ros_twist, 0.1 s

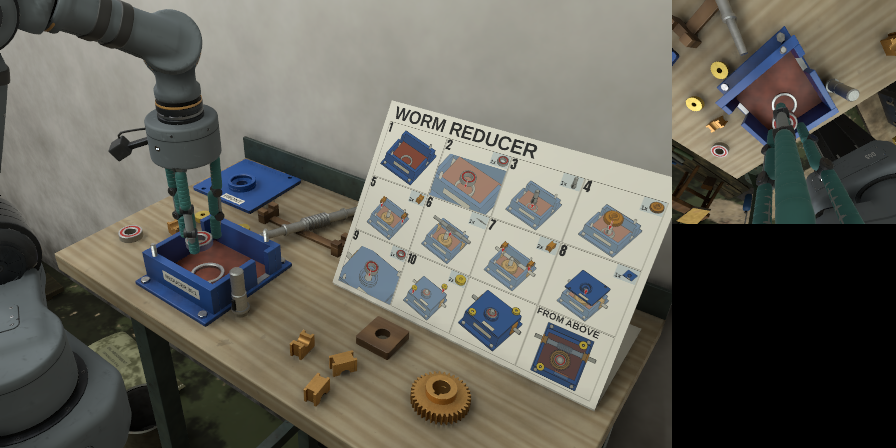R 399 78 88, 0 1 -100, 10 -99 -1, 41. Camera -104 -605 629, 65 53 -54, 62 -78 -1

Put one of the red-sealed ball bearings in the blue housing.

twist: {linear: {x: 0.008, y: -0.015, z: -0.126}, angular: {x: 0.00, y: 0.00, z: 0.00}}
gripper: {position: 0.030}
